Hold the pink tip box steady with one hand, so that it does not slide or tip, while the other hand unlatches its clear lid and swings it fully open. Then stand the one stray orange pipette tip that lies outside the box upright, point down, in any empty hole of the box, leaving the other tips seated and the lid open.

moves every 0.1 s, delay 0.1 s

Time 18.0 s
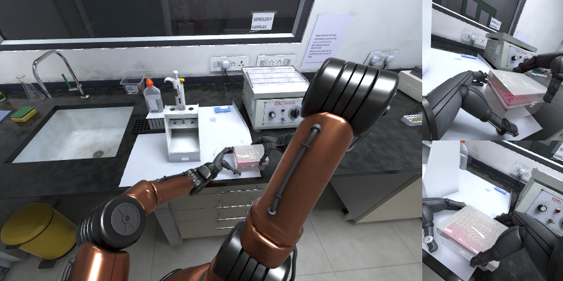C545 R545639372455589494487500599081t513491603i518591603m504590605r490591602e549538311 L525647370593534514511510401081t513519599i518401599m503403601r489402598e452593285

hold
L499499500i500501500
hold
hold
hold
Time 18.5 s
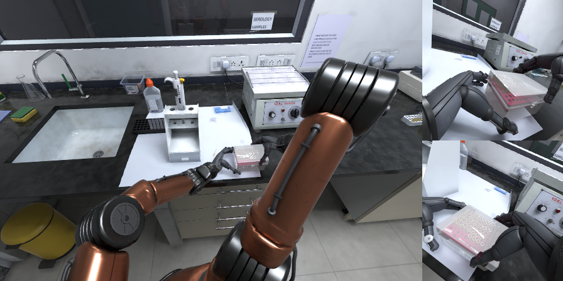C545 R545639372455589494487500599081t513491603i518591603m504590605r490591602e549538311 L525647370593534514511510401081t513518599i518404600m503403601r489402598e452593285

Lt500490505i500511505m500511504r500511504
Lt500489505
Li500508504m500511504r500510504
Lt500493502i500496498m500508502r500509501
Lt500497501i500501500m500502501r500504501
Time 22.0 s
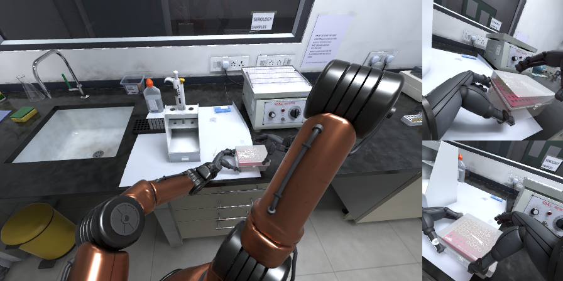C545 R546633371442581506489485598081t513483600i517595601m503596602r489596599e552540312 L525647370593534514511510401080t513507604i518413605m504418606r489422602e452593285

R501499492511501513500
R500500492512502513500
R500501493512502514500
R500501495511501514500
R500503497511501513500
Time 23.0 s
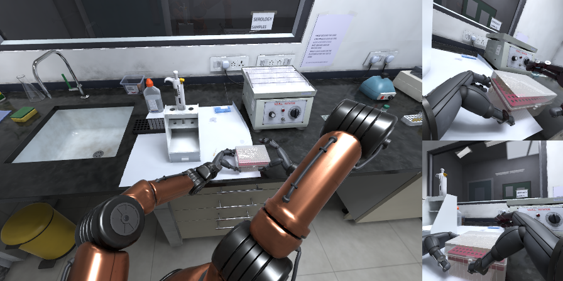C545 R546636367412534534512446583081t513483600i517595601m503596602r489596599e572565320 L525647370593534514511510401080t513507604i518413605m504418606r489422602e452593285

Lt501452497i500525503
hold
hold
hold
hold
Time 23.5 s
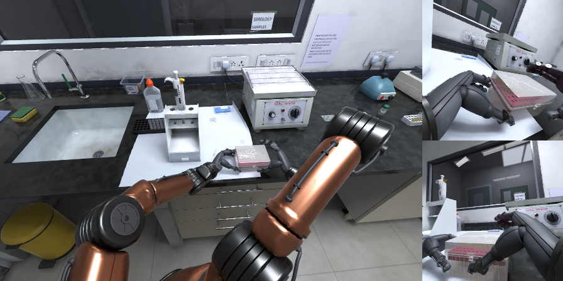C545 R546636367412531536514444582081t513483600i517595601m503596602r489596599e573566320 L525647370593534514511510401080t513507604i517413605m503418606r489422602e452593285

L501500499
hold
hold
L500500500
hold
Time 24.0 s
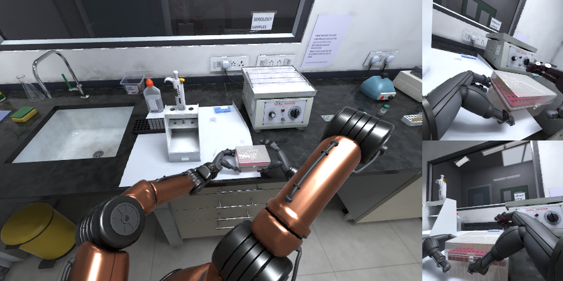C545 R546636367412531536514445582081t513483600i517595601m503596602r489596599e573566320 L525647370593534514511510401080t513507604i517413605m503418606r489422602e452593285

Rt500503502i501495503m500495503r500494503
R499501500501500501500t499508504i500496502m500499500
R498503500t500516504i500491503m500495501
R499503500t500504502i500494502m500495502r500496501
R499502500i500497502m500497503r500496500
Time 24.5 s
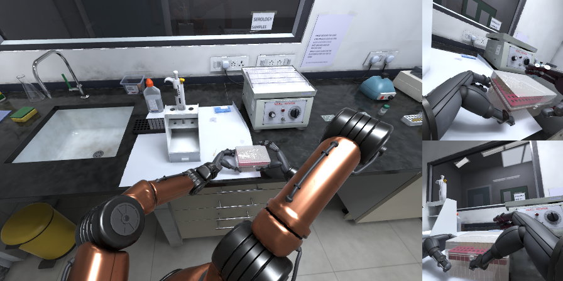C545 R545637367412530536514444582081t513493604i517589604m503592603r489590602e573567321 L525647370593534514511510401080t513507604i517413605m503418606r489422602e452593285

R499501500500500501500i500498502m500498502r500496500
Rt500500501m500496500
R500500500t500502501
Rt500503501m500497500
Rt500509503i500496501m500496501 Li501524503
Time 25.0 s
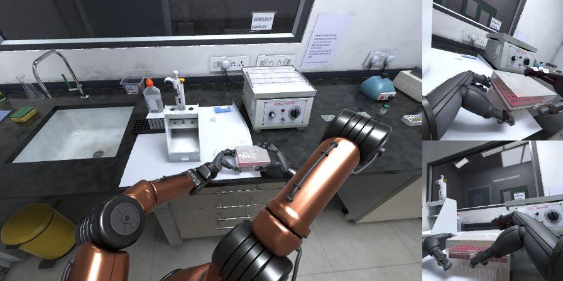C545 R545637367411529536515444582081t513491604i517584606m504586605r490586602e573568321 L525647370593534513511510401080t513507604i517413605m503418606r489422602e452593285

Rt500524503i500488502m500492501
Rt499500500i500502499m499500500
Rt500496499m500503500
Rt501492498
R499499500498500500500t501494498
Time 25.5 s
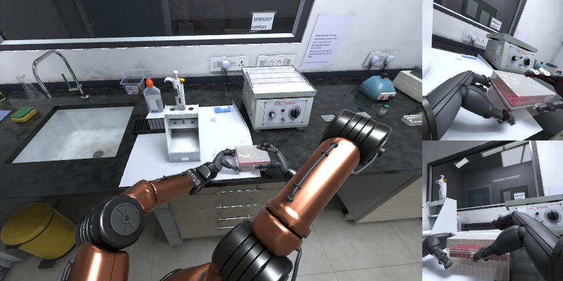C545 R545638367411529536514444582071t512497605i517578607m503583606r490586602e573568321 L525647370593534514511510401080t514507604i517413605m503418606r489422602e452593285

R499498501496500500500t501499500i500506499
R499498501496500499500i500504499
R499498501496500499500 Lt499452497i502524504
R500498501495500500500
R500498501496500500500
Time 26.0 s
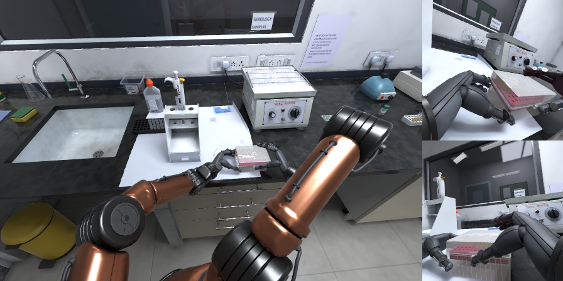C545 R545637368412533534514450585081t512492604i517585606m503585606r490586602e571564320 L525647370593534514511510401080t514507604i517412605m503418606r489422602e452593285

R499499500498500500500
R499500500499500500500t501503501
hold
Rr499499501
Rt501504501
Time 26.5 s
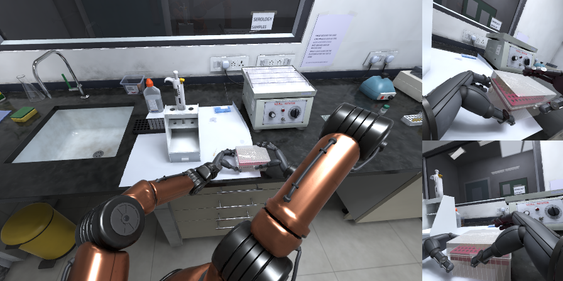C545 R545637368412534533514452587081t512492604i517585606m503585606r490586602e571563320 L525647370593534514511510401080t513507604i518412605m503418606r489422602e452593285

R500501499504500500500t502504501
R501503499507500501500
R501503500507500501500
R500502500505500500500t500503501r500498500 Lt498452497i501523504m500519499
hold
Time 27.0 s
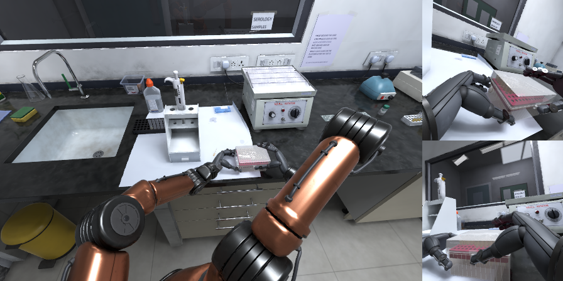C545 R545638368411530535514445582079t514494605i517585606m503585606r490586602e573568321 L525647370593534514511510401080t513507604i518412605m503418606r489422602e452593285

hold
Rt499502501r499498500
Rt498502500
Rt498499500
Rt498498499
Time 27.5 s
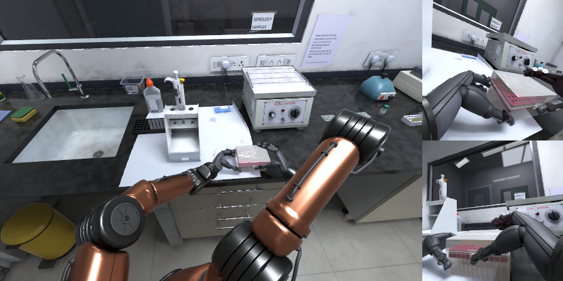C545 R545638368411530536514444582078t514494605i517585606m503585606r490585602e573568321 L525647370593534514511510401080t512507604i518412605m504418606r489422602e452593285

Rt499500499
hold
hold
Rt500501500
hold
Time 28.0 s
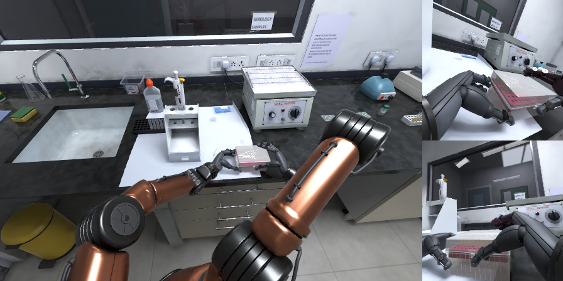C545 R545638368411530536514444582080t512492603i517585606m503585606r490586602e573568321 L525647370593534514511510401080t512507604i518412605m504418606r489422602e452593285

hold
hold
hold
Rt499499499
Rt500498500i500502500r499499501
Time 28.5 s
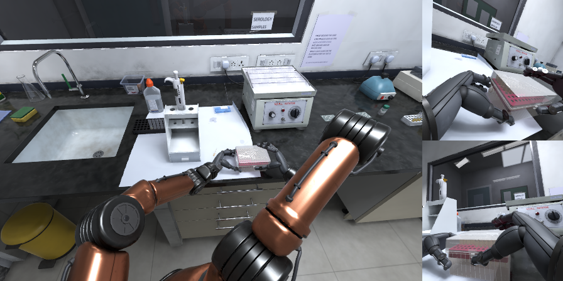C545 R545638368411530536514444582079t512494604i517585606m503585606r490586602e573568321 L525647370593534514511510401080t512507604i518412605m504418606r489422602e452593285

Rt500497500i500503499m500502499r499501501
Rt501497500i500504499m500503500r500502500
Rm500504500r500504500
hold
hold
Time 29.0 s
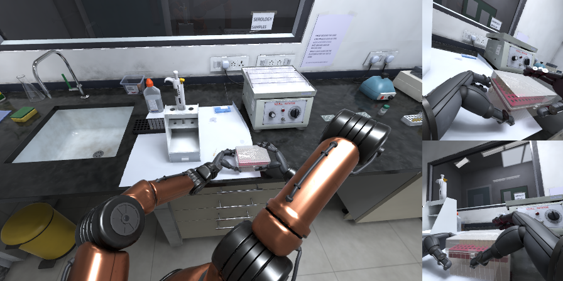C545 R545638368411530536514444582081t513490603i517588604m503589606r490589602e573568321 L525647370593534514511510401080t512507604i518412605m504418606r489422602e452593285

hold
Lt501452497m499520498
R501500500500502501500
R503500500498506503500
R503500501497507503500
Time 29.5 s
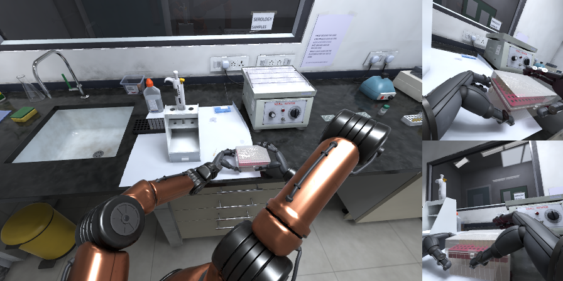C545 R545638368412529538517445582081t513490603i517589604m503590606r490590602e573568321 L525647370593534514511510401080t512507604i518413605m504418606r489422602e452593285

R502500502498506502500
R501500501498503501500
R501500500499501501500
hold
hold
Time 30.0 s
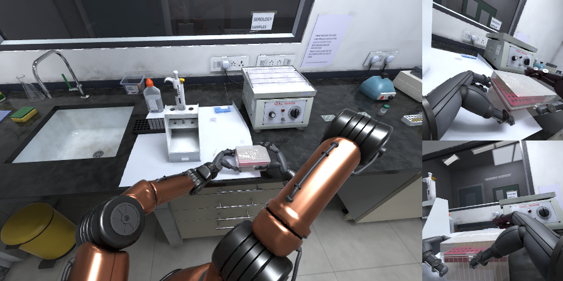C545 R546638368414528543524448582081t513489603i517589604m503590606r490590602e573567321 L525647370593534513511510401080t513507604i518412605m504418606r489422602e452593285

R500499501498500500500r498499500
R500499502496500499500
R500498503495500499500
R500498503495501500500r498500500
R499499502495501500500
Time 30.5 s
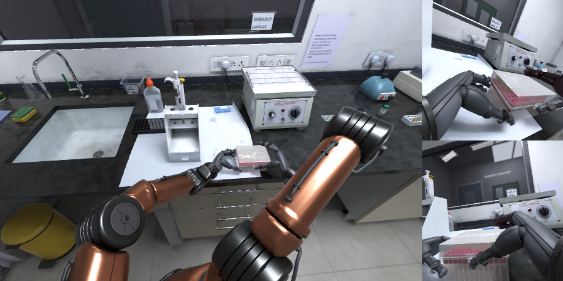C545 R546637369414531541524452585081t512488603i517589604m503590606r490589602e572564320 L525647370593534514511510401080t513507604i518412605m503418606r489422602e452593285

R499499502495500500500t501502501
Rt502502501r497500500
Rt503503501
Rt504504502r496501500 Li502522504
hold
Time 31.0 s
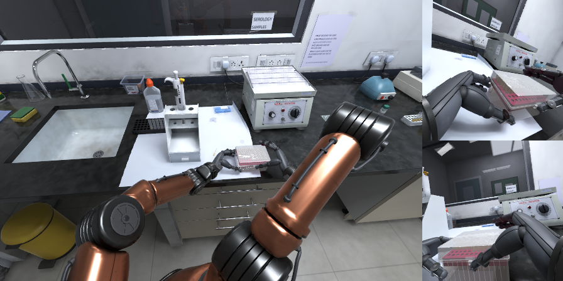C545 R546637370415533540524456586081t510488602i517589604m503590606r491590602e571563320 L525647370593534514511510401080t514507604i518412605m503418606r489422602e452593285

Rt505504502
R498500500497500500500r496500500
R497499500496500500500t505504502r495500500
R497499501495500501500t506504502 Lt497452497
R497499501495500501500
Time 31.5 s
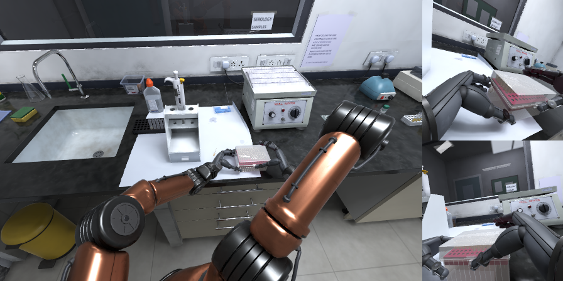C545 R546637370415534539524458588081t510488602i517589604m503590606r490592601e569561320 L525647370593534514511510401080t515507604i518412605m503418606r489422602e452593285

R497499500495500500500t508505502r495498501
R497499501495500501500t508506502
Rt507506502r495496502
R498501501t504506502
Rt500504501r496496502
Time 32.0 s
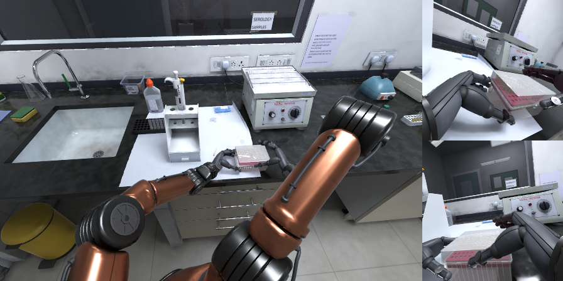C544 R545636370415536538524463590081t518491604i517589604m503590606r489592602e568558319 L525647370593534514511510401080t513507604i518412605m503418606r489422602e452593286

Rt499503501
Rt498502501r496495501
Rt497502501
Rt496498499r500499500
Rt496497499i500503499m500501499
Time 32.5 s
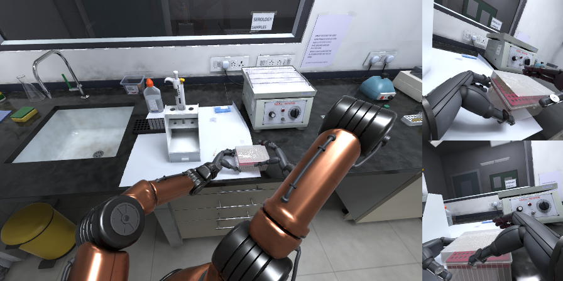C544 R545636370415536538524463590081t517491604i517589604m503590606r489591602e568558319 L525647370593534514511510401080t513507604i518412605m503418606r489422602e452593286

Rt496491496i500510496m500506497r500502499
R498502501499499500500t498485491i500515491m500513492r499505497
Rt500482488i500516489m500517488r499513491
Rt499486489i500514489m500512491r499515490
Ri500509491m500510492r499511492
